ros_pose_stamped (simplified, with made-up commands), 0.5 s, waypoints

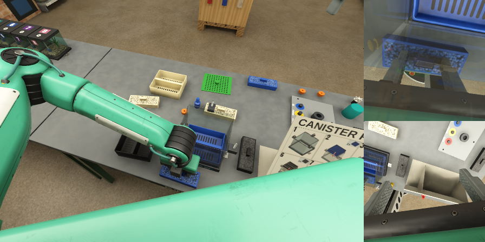R 457 -471 465, 0 0 -100, 0 -100 0, 110. L 310 -46 42, 0 1 -100, -49 -87 0, 54. Base. Camera 124 -16 629, 55 -11 -83, -19 -98 0
right_pose: {position: {x: 0.4570, y: -0.4708, z: 0.4649}, orientation: {x: -1.000, y: 0.000, z: 0.001, w: 0.001}}
right_gripper: {position: 0.1100}
left_pose: {position: {x: 0.3100, y: -0.0456, z: 0.0418}, orientation: {x: -0.967, y: 0.255, z: 0.002, w: 0.003}}
left_gripper: {position: 0.0541}
base: {forward: 0.0000, left: 0.0000, turn_left: 0.000}

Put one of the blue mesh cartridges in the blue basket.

right_pose: {position: {x: 0.4571, y: -0.4705, z: 0.4650}, orientation: {x: -1.000, y: 0.000, z: 0.001, w: 0.001}}
left_pose: {position: {x: 0.3102, y: -0.0456, z: 0.0421}, orientation: {x: -0.966, y: 0.259, z: 0.002, w: 0.003}}
left_gripper: {position: 0.0221}
base: {forward: -0.0001, left: 0.0001, turn_left: 0.001}
